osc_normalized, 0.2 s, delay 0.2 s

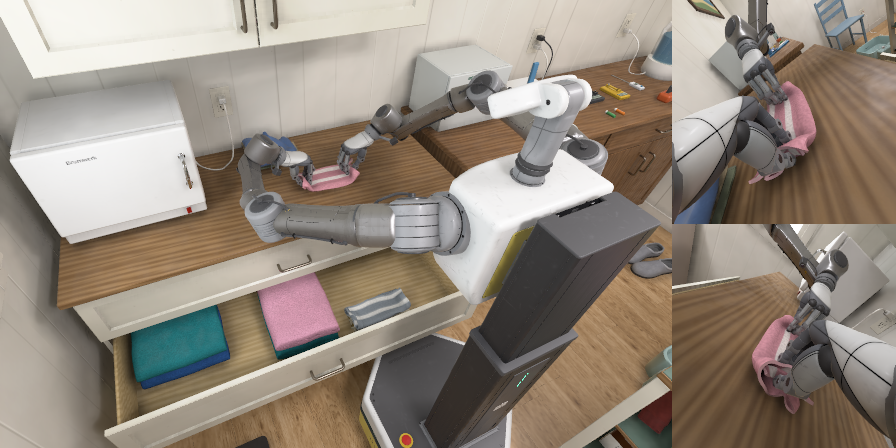R 685 77 477, 1 19 -98, 3 98 19, 6, tips 17 38 134, 25 60 135, 6 61 135, -11 54 131. L 693 247 472, 3 -20 -98, -11 97 -20, 8, tips 16 -35 135, 26 -59 137, 7 -59 135, -11 -53 132. Base. Camera -358 633 1375, 63 -31 -71, -42 -91 3

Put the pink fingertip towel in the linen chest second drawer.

[-0.010, -0.001, 0.074, 0.000, 0.000, 0.000, 1.00, 0.000, 0.000, 0.000, 0.000, 0.000, 0.000, 0.000, 0.000, 0.000, 0.000, 0.000, 0.000, -0.015, 0.006, 0.099, 0.000, 0.000, 0.000, 1.00, 0.003, -0.006, -0.003, 0.000, 0.000, 0.000, 0.000, 0.000, 0.000, 0.000, 0.000, 0.000, 0.000, 0.000, 0.000]
